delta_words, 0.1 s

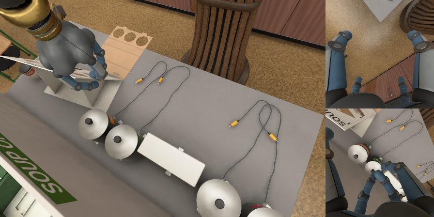R -268 395 273, 0 100 0, 89 0 -46, 115, tips 0 -141 158, 18 0 179, 0 -6 157, -18 0 179. L 649 339 266, 0 100 0, -89 0 46, 195, tips 0 110 179, 110 0 179, 0 -110 179, -110 0 179. Base. Camera 762, -17 91 37, 98 18 0

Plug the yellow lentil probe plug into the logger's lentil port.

R left 1 away 1 tipaway 0 close 10t500500500i500500500m500488487r500500500 L left 1 up 1 away 1 tipaway 0 B473512512
